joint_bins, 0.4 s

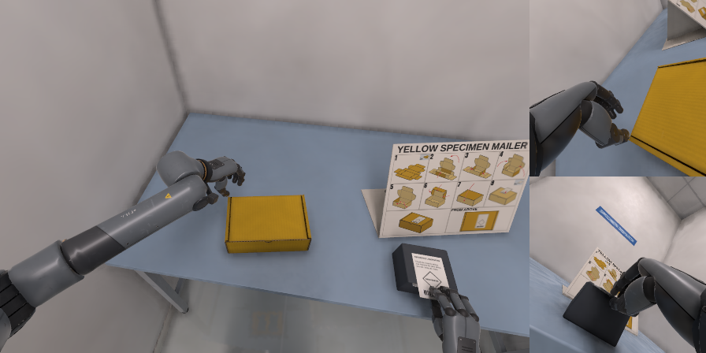R joints -12 69 -72 81 -89 -94 168, 302 -418 859, 86 -18 -47, 46 -9 88, 3, tips 17 36 124, 24 56 125, 6 56 125, -13 53 121. L joints 25 44 -47 104 35 -44 18, 586 97 926, 12 -9 -99, -78 60 -15, 31, tips 17 -22 124, 26 -69 124, 6 -68 125, -15 -69 121. Torso joints 768. Base. Head 0 50. Camera 127 0 1519, 64 0 -77, 0 -100 0

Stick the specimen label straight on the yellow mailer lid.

128 128 128 128 128 128 128 0 129 135 125 128 124 126 128 127 127 128 127 127 128 128 128 128 128 128 128 43 128 124 128 128 133 128 128 133 128 128 133 128 128 128 128 128 128 128
